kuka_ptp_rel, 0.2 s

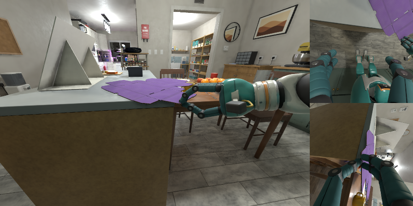R joints 25 76 -32 131 5 -13 57, 460 -158 138, 67 68 -30, 21 21 95, 0, tips 0 -8 145, 12 7 146, -12 6 146. L joints 108 68 -47 110 -69 106 -16, 424 156 358, 4 -11 -99, 1 -99 11, 117, tips 0 68 146, 12 -66 147, -12 -66 147. Torso joints 431. Base. Camera 194 -16 252, 91 -16 -38, -17 -98 0

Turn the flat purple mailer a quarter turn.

R: PTP_REL {A1 -2.11, A2 4.70, A3 1.04, A4 -2.69, A5 0.80, A6 9.33, A7 0.61}
L: PTP_REL {A1 -3.97, A2 3.33, A3 1.62, A4 0.92, A5 -0.95, A6 -6.95, A7 -3.11}
L: GRIP(101.7)
L: SET_thumb({thumb_x 0.0, thumb_y -3.1, thumb_z 0.4})
L: SET_index({index_x 0.0, index_y 5.9, index_z 0.4})
L: SET_middle({middle_x 0.0, middle_y 5.9, middle_z 0.4})
